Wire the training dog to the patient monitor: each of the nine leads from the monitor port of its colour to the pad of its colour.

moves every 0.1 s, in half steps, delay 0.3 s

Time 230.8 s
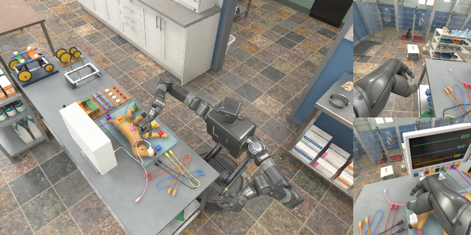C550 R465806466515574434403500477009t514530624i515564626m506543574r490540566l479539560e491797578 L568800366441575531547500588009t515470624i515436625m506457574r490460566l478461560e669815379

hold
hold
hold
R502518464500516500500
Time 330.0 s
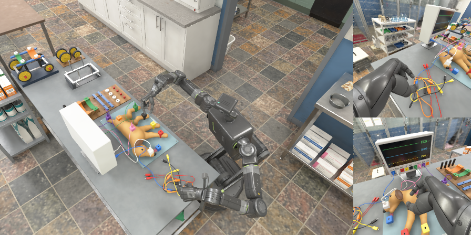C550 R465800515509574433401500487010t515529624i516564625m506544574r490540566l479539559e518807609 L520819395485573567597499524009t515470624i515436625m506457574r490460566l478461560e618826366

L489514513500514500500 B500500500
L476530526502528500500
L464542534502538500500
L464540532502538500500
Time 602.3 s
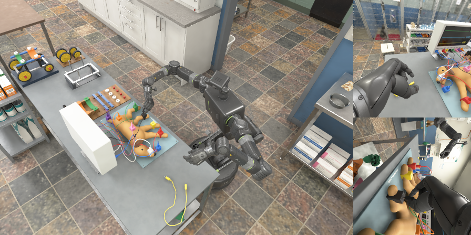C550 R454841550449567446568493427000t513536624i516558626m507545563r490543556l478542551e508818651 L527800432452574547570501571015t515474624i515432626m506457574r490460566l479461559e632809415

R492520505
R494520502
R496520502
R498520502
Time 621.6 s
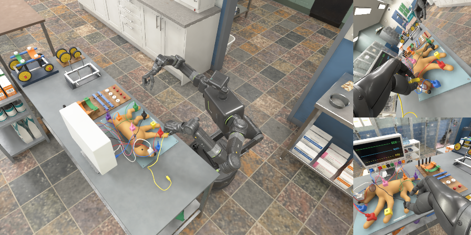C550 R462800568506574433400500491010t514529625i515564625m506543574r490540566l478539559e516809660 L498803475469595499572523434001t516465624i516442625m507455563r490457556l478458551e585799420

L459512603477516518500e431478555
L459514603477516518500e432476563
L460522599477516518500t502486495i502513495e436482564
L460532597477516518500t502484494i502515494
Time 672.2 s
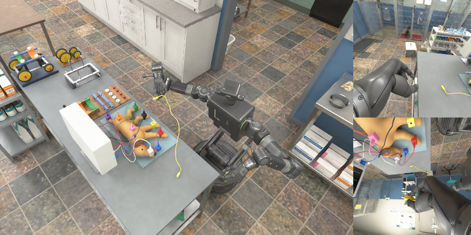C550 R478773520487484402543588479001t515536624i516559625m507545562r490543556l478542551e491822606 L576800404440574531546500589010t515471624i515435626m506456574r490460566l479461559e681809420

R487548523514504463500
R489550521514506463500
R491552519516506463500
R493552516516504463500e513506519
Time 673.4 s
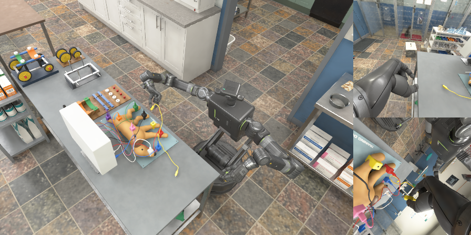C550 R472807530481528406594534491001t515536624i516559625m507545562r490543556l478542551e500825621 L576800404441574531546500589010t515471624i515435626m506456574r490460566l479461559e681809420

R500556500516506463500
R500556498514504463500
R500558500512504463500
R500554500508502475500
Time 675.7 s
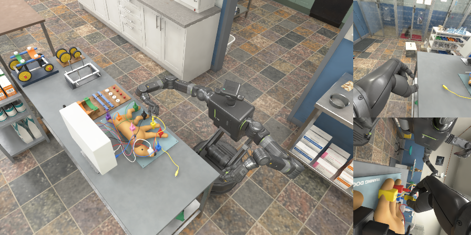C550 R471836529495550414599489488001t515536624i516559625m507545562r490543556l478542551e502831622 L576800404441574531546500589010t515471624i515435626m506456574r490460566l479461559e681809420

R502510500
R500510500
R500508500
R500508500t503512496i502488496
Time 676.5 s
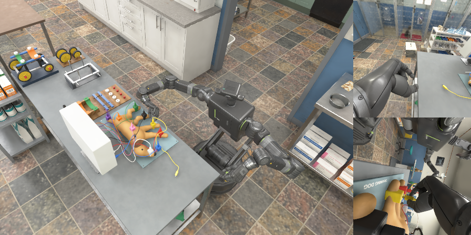C550 R471841530494548413599490488001t514536624i516559625m507545562r490543556l478542551e503832623 L576800404440574530546500589010t515471624i515435626m506456574r490460566l479461559e681809420

R500506500t505525489i505474488
R500508500
R498512500t505525489i505474488
R496516498
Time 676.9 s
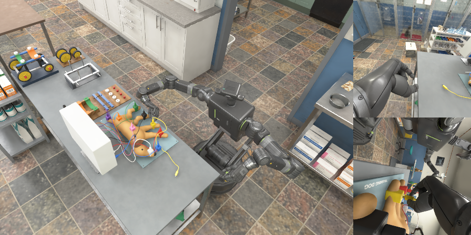C550 R471841530494548413599490488000t515537624i516559625m507545562r490543556l478542551e503832623 L576800404440574531546500589010t515471624i515435626m506456574r490460566l479461559e681809420

R496518498
R494518498
R494518498
R492518499
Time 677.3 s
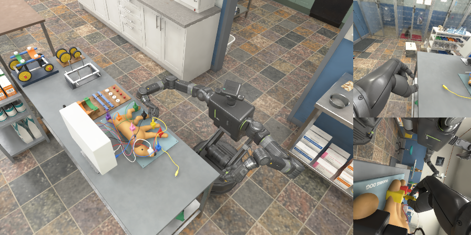C550 R471842530494548413599490488000t514538623i516559625m507545562r490543556l478542551e503833623 L576800404440574530546500589010t515471624i515435626m506456574r490460566l479461559e681809420

R494518496t508523490
hold
R498516496
R500516498
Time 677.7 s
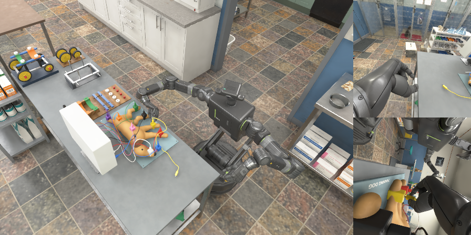C550 R471842530495548412599489488000t512538623i516560625m507545562r490543556l478542551e503834622 L576800404440574530546500589010t515471624i515435626m506456574r490460566l479461559e681809420

R498516500t510523490
R496516502
hold
R496514498
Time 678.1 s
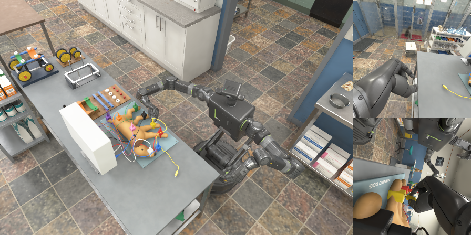C550 R471843529495548412599489488000t512538623i516560625m507545562r490543556l478542551e503834622 L576800404440574530546500589010t515471624i515435626m506456574r490460566l479461559e681809420

R498514496
hold
hold
hold
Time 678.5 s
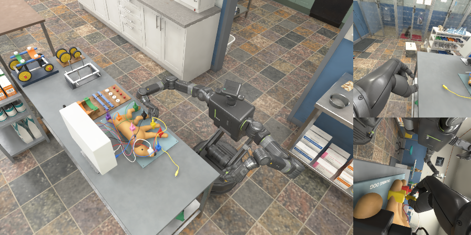C550 R471843530494548412599490488000t513538623i516560625m507545562r490543556l478542551e503833623 L576800404440574530546500589010t515471624i515435626m506456574r490460566l479461559e681809420

hold
R500512498t511523490
R500514498e500508496
R500516498e500508496
Re502508498
R500518500
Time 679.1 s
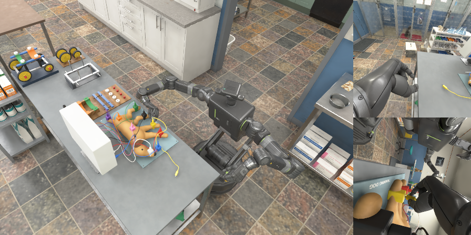C550 R471843530494548412599490488000t513538623i516560625m507545562r490543556l478542551e503833623 L576800404440574530546500589010t515471624i515435626m506456574r490460566l479461559e681809420

R500518502
R500520502
R500518498
R500518494t505525489
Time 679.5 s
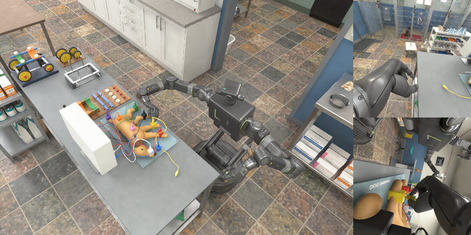C550 R471843530494548412599490488000t513538623i516559625m507545562r490543556l478542551e503834623 L576800404440574530546500589010t515471624i515435626m506456574r490460566l479461559e681809420

R497516492
R497514492
R496512494
R496512496
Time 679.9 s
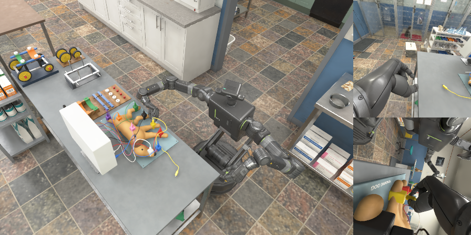C550 R471844530494548412599490488000t513538623i516559625m507545562r490543556l478542551e503834623 L576800404440574530546500589010t515471624i515435626m506456574r490460566l479461559e681809420

R496512498
R498512500
hold
hold
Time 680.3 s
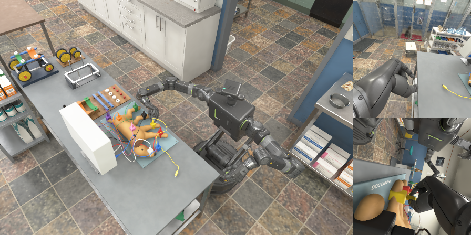C550 R471844529495548412599490488000t511539623i516560625m507545562r490543556l478542551e503835622 L576800404440574530546500589010t515471624i515435626m506456574r490460566l479461559e681809420

R500504500
R502498500t508524490
R502496500
R502496502
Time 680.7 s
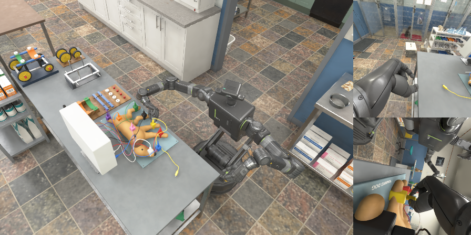C550 R471844530494548412599490488000t511539623i516560625m507545562r490543556l478542551e503834622 L576800404440574530546500589010t515471624i515435626m506456574r490460566l479461559e681809420

R502496502
Rt506522491i505477490
Rt505515495i503485495l500500499
Rt504511496i502488496
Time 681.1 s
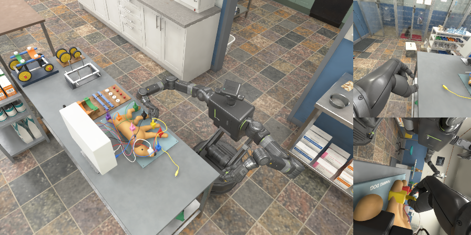C550 R471843530494549413599489488000t513538623i516559625m507545562r490543556l478542551e503834623 L576800404441574530546500589010t515471624i515435626m506456574r490460566l479461559e681809420

hold
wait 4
Rt502506498i501494498 L505516488500486500500
R502494506t500500501i500499500 L506532476500474502500
R505472522498498504500t500499500i500501500 L508542467500466502500
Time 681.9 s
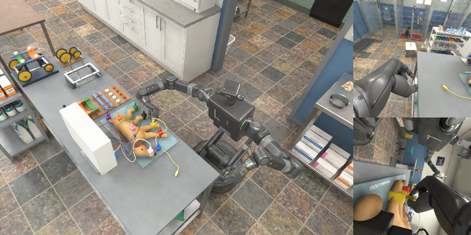C550 R471843530494549413599490488000t514537623i516559625m507545562r490543556l478542550e503833623 L576800404440574531546500589010t515471624i515435626m506456574r490460566l479461559e681809420

R506452536497494512500t500499500i500502500 L508542467498466502500
R506452532493490522500t500498499 L510540469498466502500
R505470518490486531500t500495500i499503500m500499504r500498503l501498502 L508542467500466502500
R502480506488484535500t501495500r500499503l501498505 L506542466500466502500
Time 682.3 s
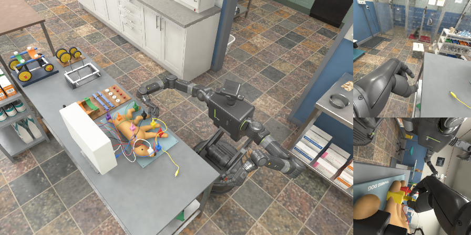C550 R471840532494548412599491489002t514535624i516560626m507545562r490543556l478542550e504832624 L576806399436574520529500596010t515471624i515435626m506456574r490460566l479461559e683810421

R500482504490482537500m500499507r500498506l500499504 L504540470500468502500
R500480504490482537500i500501500r500500504l500499506 L505526482500478500500
R502480506490484537500t501499501r500500502 L504508494
R502480506488484537500m500500502r500500502l501500504
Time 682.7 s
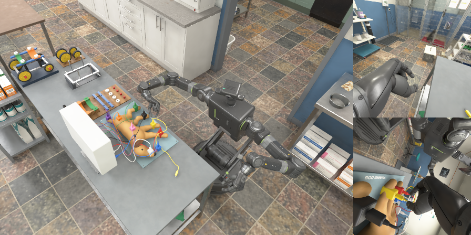C550 R472834535493541409599512498008t514531624i515564626m507544566r490542559l479540554e505827627 L577815391432573504506501600010t515471624i515435626m506456574r490460566l479461559e685811422

R502482504488484535500m500500502e498508496
R500482502490482535500m500500502r500500502e495512492
R500480502490482537500m500500502r500500502e498506496
R500480502490484537500m500500502
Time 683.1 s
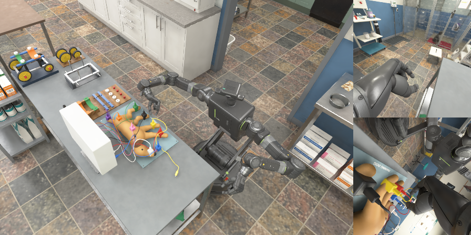C550 R472830536495532406593537508010t515529625i515565626m507543571r490541563l479539559e505826627 L578817389432573499499501600010t515471624i515435626m506456574r490460566l479461559e684812421

R502480502488484537500r500499501 L502498500
R502480502488484537500m499501501r500499501
R500480502488484535500
R500480502490484535500
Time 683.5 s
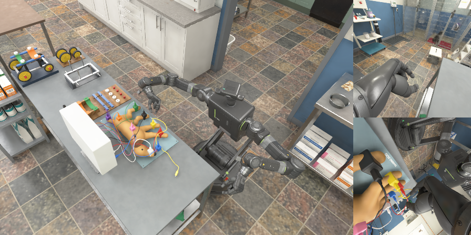C550 R472826536499525403579559514010t515529625i515565626m507543573r490541565l479539560e504828626 L578817389432573499500501600010t515471624i515435626m506456574r490460566l479461559e684812421

R500480500490482537500
R500480500490482537500
R500480500488484537500
R500478500488484535500
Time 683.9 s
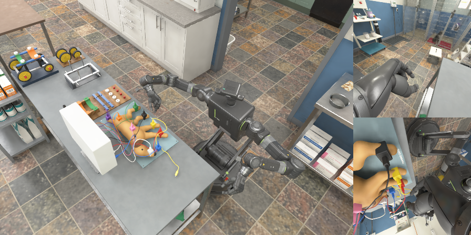C550 R472822536505518402560578517010t515529625i515565626m506544574r490540566l479539560e504829625 L578817389432573499500501600010t515471624i515435626m506456574r490460566l479461559e684812421

R500480498490484535500
R500478498490484537500
R500480496490484537500
R500478496488484537500
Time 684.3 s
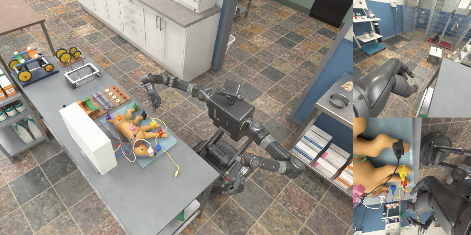C550 R472818536513512402537592516010t515529625i515565626m506544574r490540566l479539560e504830625 L578817389432573499500501600010t515471624i515435626m506456574r490460566l479461559e684812421

R500480496490484533500
R500486498493490522500
hold
R502498500
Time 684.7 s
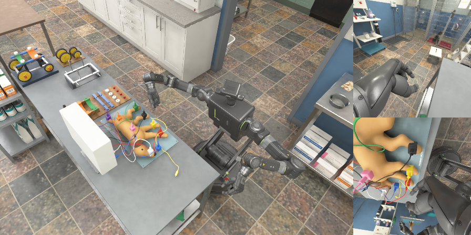C550 R472814535521509403511599512010t515529625i515565626m506544574r490540566l479539560e503831624 L578817389432573499500501600010t515471624i515435626m506456574r490460566l479461559e684812421

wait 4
L502500500
hold
hold
hold
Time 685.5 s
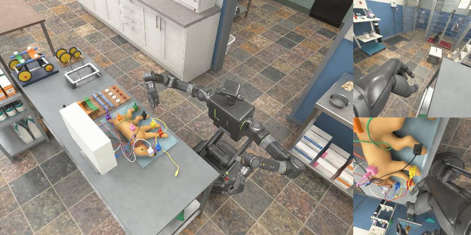C550 R472813535523509403504599510010t515529625i515565626m506544574r490540566l479539560e503831623 L578817389432573499500501600010t515471624i515435626m506456574r490460566l479461559e684812421

R500490498499492514500
R500482494500484528500
R499478492500480536500
R499478490500482536500
R499478490500482536500e489482491
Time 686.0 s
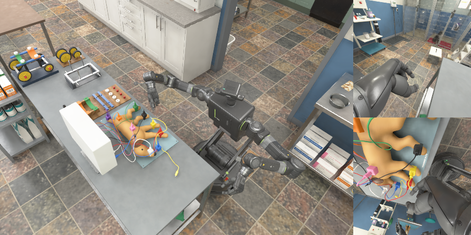C550 R472813535525510404501599510010t515529625i515565626m506544574r490540566l479539560e503831623 L578818389432573499500501600010t515471624i515435626m506456574r490460566l479461559e684812421

R501480488502480538500e487490485
R501480488502480536500e482496477
R501480486502480536500
R501482484502482536500 L502500500
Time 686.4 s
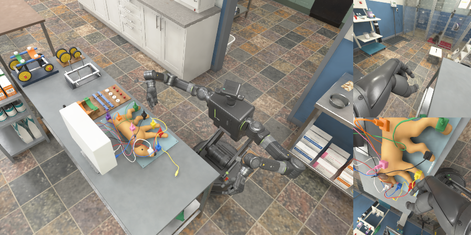C550 R472809533534517408475596509010t515529625i515565626m506544574r490540566l479539560e501825623 L578818389432573499500501600010t515471624i515435626m506456574r490460566l479461559e684812421

R501482484502482536500
R501482484500482536500
R503484484500480536500
R503486484502480538500
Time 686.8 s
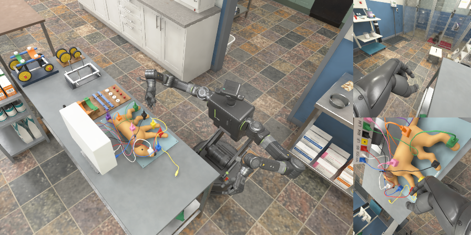C550 R472806531541529413451587505010t515529625i515565626m506544574r490540566l479539560e498825618 L578818389432573499500501600010t515471624i515435626m506456574r490460566l479461559e684812421

R503486482502482536500
R503486482500482536500
R503486482500480536500
R505488482502480536500
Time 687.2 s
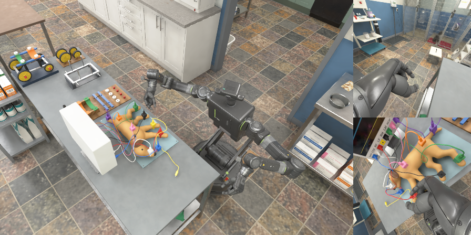C550 R472804527543540419430571498010t515529625i515565626m506544574r490540566l479539560e495825613 L578818389432573499500501600010t515471624i515435626m506456574r490460566l479461559e684812421

R505488482502482536500
R505488482500482536500
R503490482500482536500
R503490482502480536500
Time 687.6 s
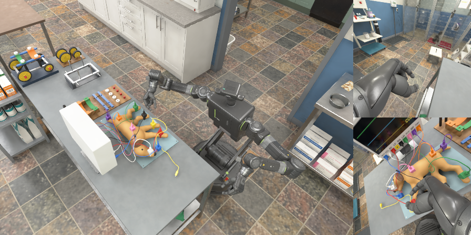C550 R472802524543551425417555489010t515529625i515565626m506544574r490540566l479539560e493825609 L578818389432573499500501600010t515471624i515435626m506456574r490460566l479461559e684812421

R505490482502480536500
R505490480500480538500
R505492482500482536500
R505492484502484532500
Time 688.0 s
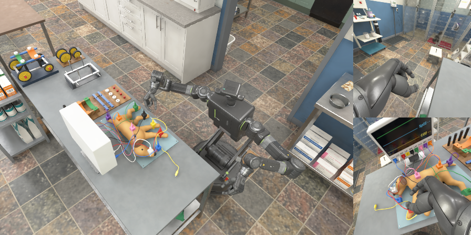C550 R472801520537563432407530477010t515529625i515565626m506544574r490540566l479539560e491825606 L578818389432573499500501600010t515471624i515435626m506456574r490460566l479461559e684812421

R505492486502486528500
hold
R502498498498496506500
hold
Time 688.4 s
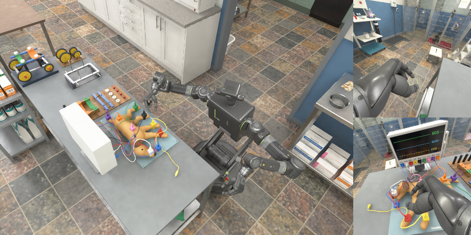C550 R473800516529572437407507465010t515529625i515565626m506544574r490540566l479539560e490826604 L578818389432573499500501600010t515471624i515435626m506456574r490460566l479461559e684812421

hold
R502498502500500500500
B500498501
B500493502
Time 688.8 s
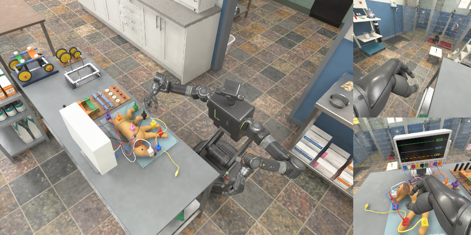C550 R473800515526574438408500461010t515529625i515565626m506544574r490540566l479539560e490826603 L578818389432573499500501600010t515471624i515435626m506456574r490460566l479461559e684812421

B501486504
B502477506
B503469509
B503462511
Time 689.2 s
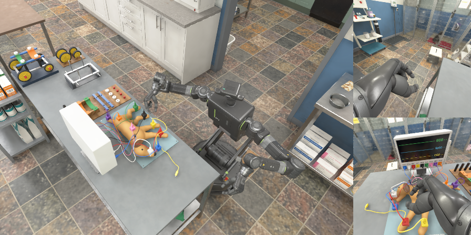C550 R472800515526574438408500461010t515529625i515565626m506544574r490540566l479539560e489826604 L578818390432573499499500600010t515471624i515435626m506456574r490460566l479461559e684812422

B503456513
B504450515
B505445517
B505441518
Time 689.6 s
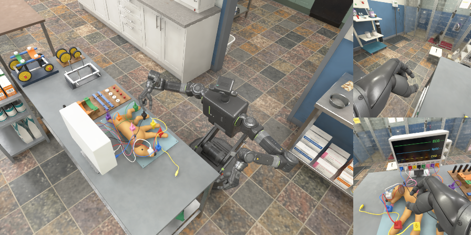C550 R462800521528574439409500458010t515529625i515565626m506544574r490540566l479539560e479826609 L571818398432573497496501600010t515471624i515435626m506456574r490460566l479461559e677812432

R498498502 B505436519
B506432520
B506431521
B506429521
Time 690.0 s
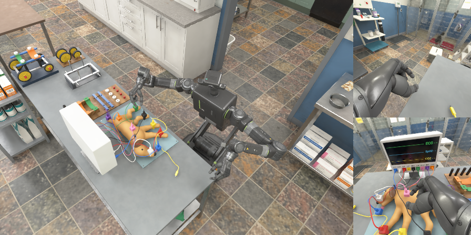C550 R446800529531574441411500454010t515529625i515565626m506544574r490540566l479539560e459826618 L561818412432573494491500600010t515471624i515435626m506456574r490460566l479461559e666812451

B506429521
B507428521
B506431521
B506432520
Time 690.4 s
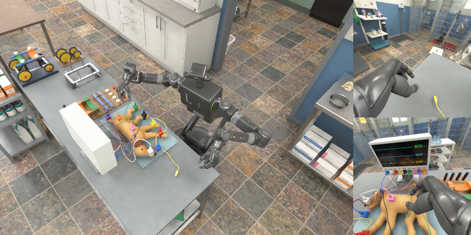C550 R424800539535574443414500448010t515529625i515565626m506544574r490540566l479539560e432826628 L546818429433573489485501599010t515471624i515435626m506456574r490460566l479461559e649812474

B506434520
B505437519
B505443517
B504448515
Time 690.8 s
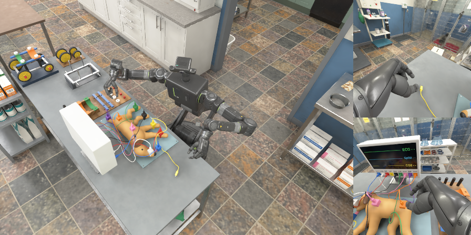C550 R402800547538574445418500443010t515529625i515565626m506544574r490540566l479539560e405826636 L531818445433573485479501598010t515471624i515435626m506456574r490460566l479461559e631812496

B504453514
B503459513
B503466510
B502473508
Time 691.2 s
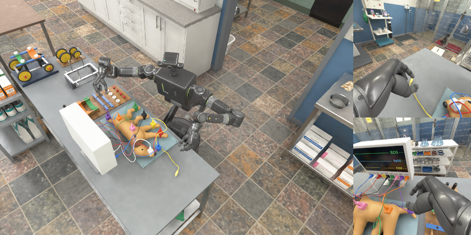C550 R384800552541574447421500439010t515529625i515565626m506544574r490540566l479539560e381826642 L518818457434573482474501597010t515471624i515435626m506456574r490460566l479461559e614812514

B501481506
B501489503
hold
hold
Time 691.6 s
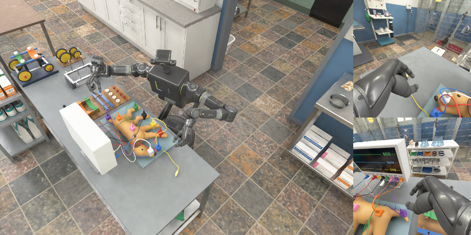C550 R374800555543574448423500437010t515529625i515565626m506544574r490540566l479539560e367826644 L510818464435573480471501596010t515471624i515435626m506456574r490460566l479461559e604812524

hold
hold
hold
L505518488500484500500
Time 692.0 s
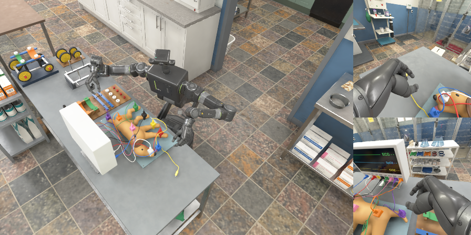C550 R373800555543574448423500436010t515529625i515565626m506544574r490540566l479539560e364826645 L510818464435573480471500596010t515471624i515435626m506456574r490460566l479461559e602812526

L514538473498468502500
L518550465498458502500
L518550465498458502500
L516550467500458502500
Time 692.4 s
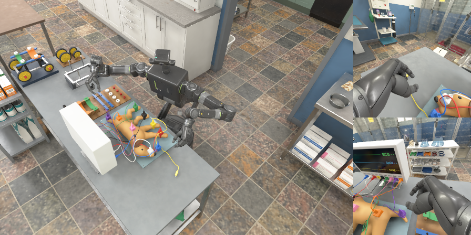C550 R373800555543574448423500437010t515529625i515565626m506544574r490540566l479539560e364826645 L510820462436573476465500594010t515471624i515435626m506456574r490460566l479461559e602812525

L514550467498458502500
L514552467498458502500
L512554465498458500500
L510554467500458500500
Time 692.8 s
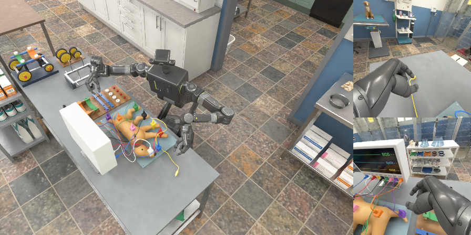C550 R373800555543574448423500437010t515529625i515565626m506544574r490540566l479539560e364826645 L514831454445572458440500580010t515471624i515435626m506456574r490460566l479461559e598815522

L508552469500460502500e454518467
L504550474498472502500e467514478
L503546480498486500500
L501534488
